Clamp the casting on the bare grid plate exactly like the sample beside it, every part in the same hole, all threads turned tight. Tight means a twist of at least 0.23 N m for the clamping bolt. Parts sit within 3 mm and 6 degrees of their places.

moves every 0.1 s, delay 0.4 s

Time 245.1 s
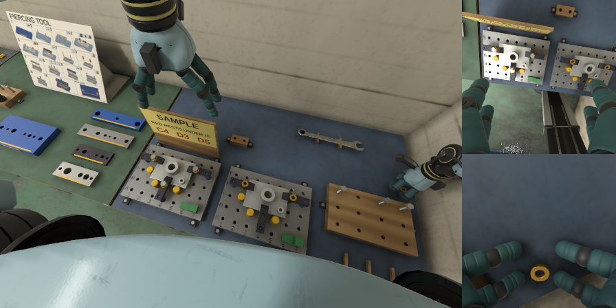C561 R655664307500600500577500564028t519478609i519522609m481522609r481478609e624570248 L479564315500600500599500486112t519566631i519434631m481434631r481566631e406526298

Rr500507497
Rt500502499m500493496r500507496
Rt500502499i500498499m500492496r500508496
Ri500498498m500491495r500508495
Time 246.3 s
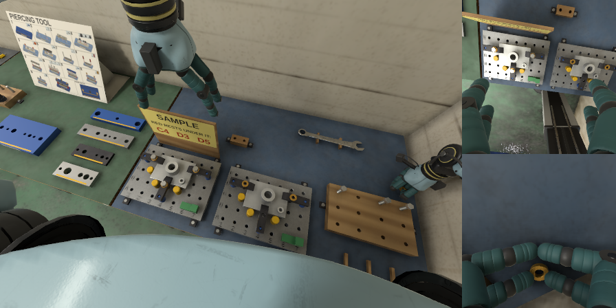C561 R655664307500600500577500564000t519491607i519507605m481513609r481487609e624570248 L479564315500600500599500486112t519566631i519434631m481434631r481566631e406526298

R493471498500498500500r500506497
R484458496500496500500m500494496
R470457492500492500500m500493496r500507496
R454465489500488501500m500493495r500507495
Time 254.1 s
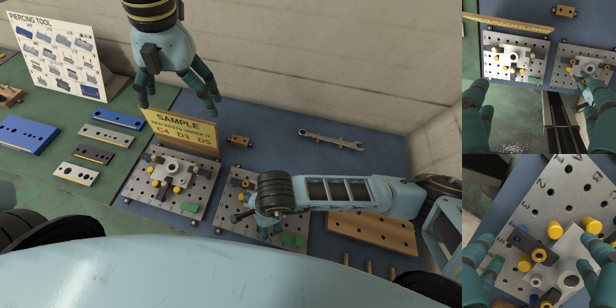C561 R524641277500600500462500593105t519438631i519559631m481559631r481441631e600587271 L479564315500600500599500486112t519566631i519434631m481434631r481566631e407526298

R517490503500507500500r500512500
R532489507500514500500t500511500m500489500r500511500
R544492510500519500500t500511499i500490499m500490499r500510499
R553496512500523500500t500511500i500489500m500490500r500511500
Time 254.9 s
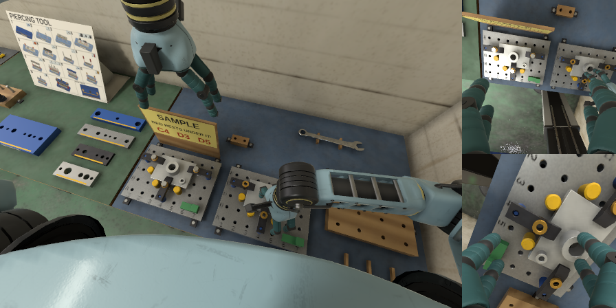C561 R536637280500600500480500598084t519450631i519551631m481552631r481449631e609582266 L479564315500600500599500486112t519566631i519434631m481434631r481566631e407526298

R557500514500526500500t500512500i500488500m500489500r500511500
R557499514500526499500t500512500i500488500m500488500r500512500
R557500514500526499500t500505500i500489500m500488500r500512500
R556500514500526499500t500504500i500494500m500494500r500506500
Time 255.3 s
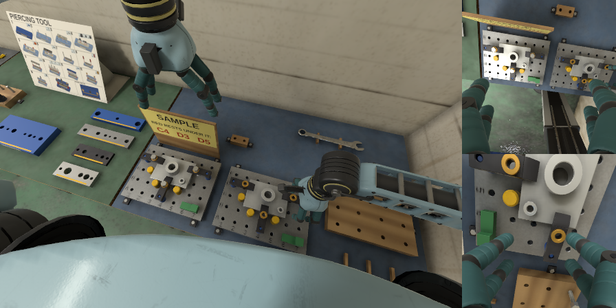C561 R557637285500600500513500599056t519465631i519538631m481540631r481461631e622573252 L479564315500600500599500486112t519566631i519434631m481434631r481566631e407526298

R555501514501526499500t500502500i500495500m500494500r500506500
R551503513501524499500t500504499i500496499m500495499r500504499
R545507512500522499500t500507498i500490497m500490497r500510497
R533511509500516499500t500501500i500499500m500498500r500501500
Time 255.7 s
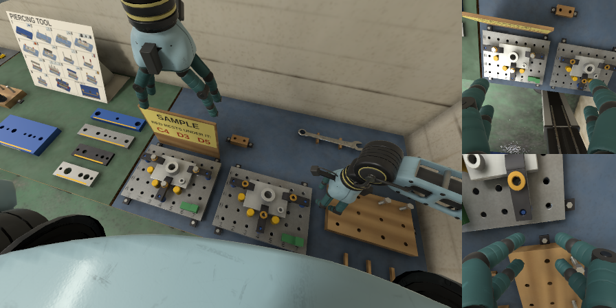C561 R577637291500600499544501590032t519476631i519525631m481527632r481474632e629563239 L479564315500600500599500486112t519566631i519434631m481434631r481566631e407526298

R520513505501510500500t500498500
R510509502t500496501i500504501r500497501
hold
R500500499500500499500m500501500
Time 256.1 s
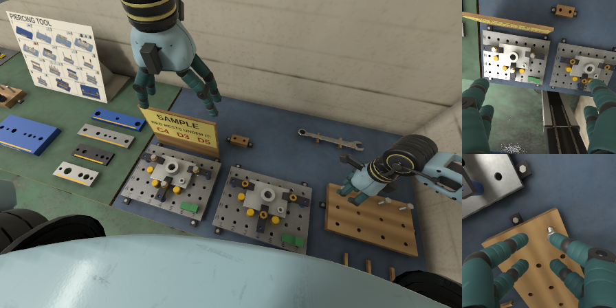C561 R595639296500600499568501573020t519482630i519518630m481520630r481481630e630558233 L479564315500600500599500486112t519566631i519434631m481434631r481566631e407526298

hold
hold
R499505499
R499510499
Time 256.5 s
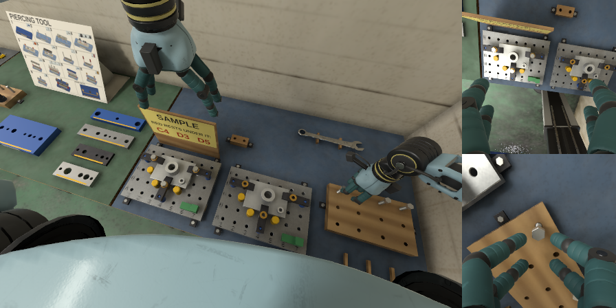C561 R599642297499600500573500569026t519478631i519521631m481521631r481479631e630558233 L479564315500600500599500486112t519566631i519434631m481434631r481566631e406526298

R499513498
R499511499
R499507499
hold
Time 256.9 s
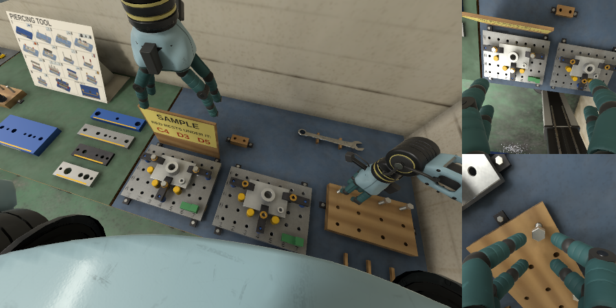C561 R599643297500600500572500569027t519478631i519521631m481522631r481479631e630559233 L479564315500600500599500486112t519566631i519434631m481434631r481566631e407526298

hold
hold
hold
hold
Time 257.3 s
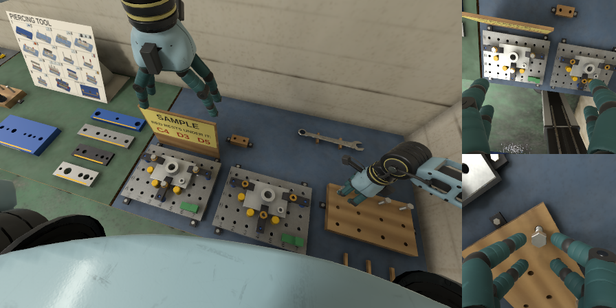C561 R599647297500600500572500569027t519478631i519521631m481522631r481479631e630560234 L479564315500600500599500486112t519566631i519434631m481434631r481566631e407526298

R499499499
R498499499
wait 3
Rt500505500i500495500m500495500r500505500
hold
Rm500495500r500505500
Rt500505500i500495500m500494500r500505500
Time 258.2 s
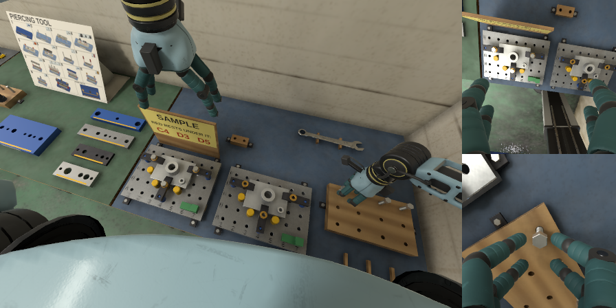C561 R599647297500600500572500569027t519478631i519521631m481522631r481479631e630561234 L479564315500600500599500486112t519566631i519434631m481434631r481566631e407526298

Rt500505500i500495500m500495500r500505500
Rm500495500r500505500
Rt500499500i500501500m500495500r500505500
Rt500508497i500487495m500488495r500511495
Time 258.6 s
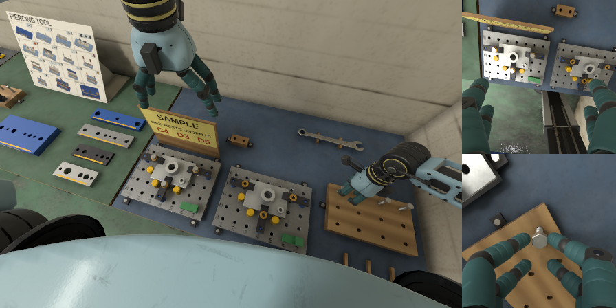C561 R599647297500600500572500569018t519483631i519517631m481517631r481483631e630561234 L479564315500600500599500486112t519566631i519434631m481434631r481566631e407526298

Rt500516492i500475487m500477487r500522488
Rt500521489i500468482m500473482r500527483
Rt500520490i500470483m500478486r500522486
Rt500520490i500468481m500477485r500523485
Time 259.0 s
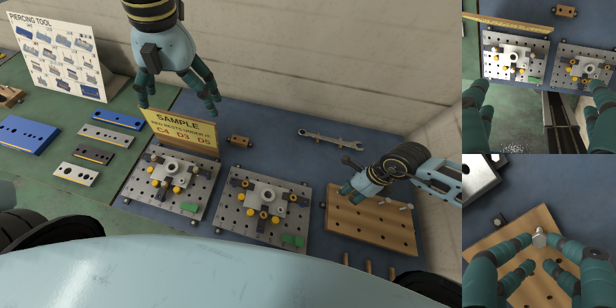C561 R599647297500600500572500569015t519485631i519516632m481511631r481489631e630561234 L479564315500600500599500486112t519566631i519434631m481434631r481566631e407526298

R499497499t500521489i500467480m500476484r500524484
R499486499t500521490
R499475499500499500500
R494470499500494500500
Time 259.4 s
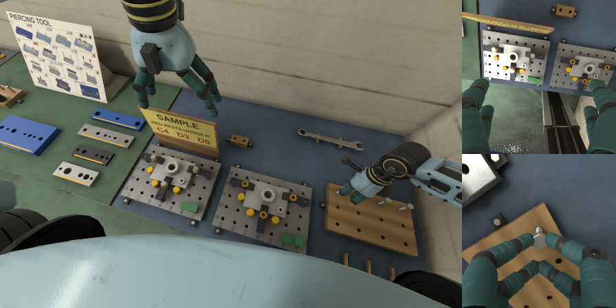C561 R599647297500600500572500569010t519487630i519514631m481505628r481494628e630561234 L479564315500600500599500486112t519566631i519434631m481434631r481566631e406526298

R487471498500486500500
R475475498500470500500
R463479498500457500500
R455483499501448500500
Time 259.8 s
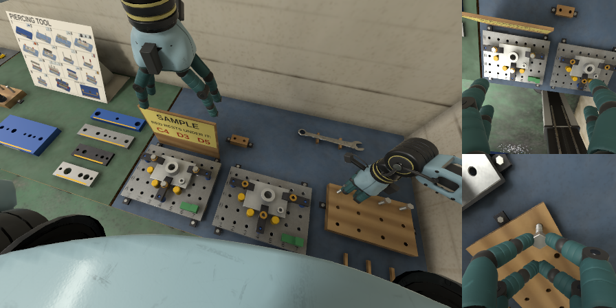C561 R599642297500600500572500569010t519488630i519514631m481505628r481495628e630559233 L479564315500600500599500486112t519566631i519434631m481434631r481566631e406526298

R451486498501445500500
R450488498501445500500
R448490498501445500500e491514532
R447492498501445500500
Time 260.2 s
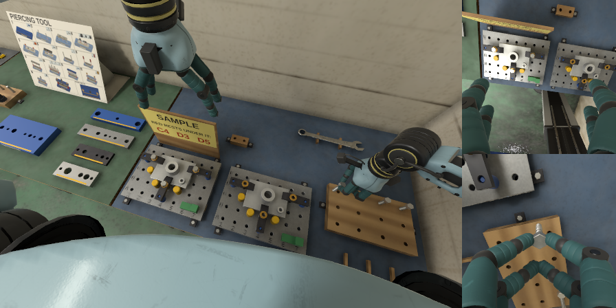C561 R589633296500600501540499592010t519488630i519514631m481505628r481495628e630558234 L479564315500600500599500486112t519566631i519434631m481434631r481566631e407526298

R449494498501447501500
R457500497500457501500t500520490m500477485r500523485
R469504498500469501500
R483505498500483501500
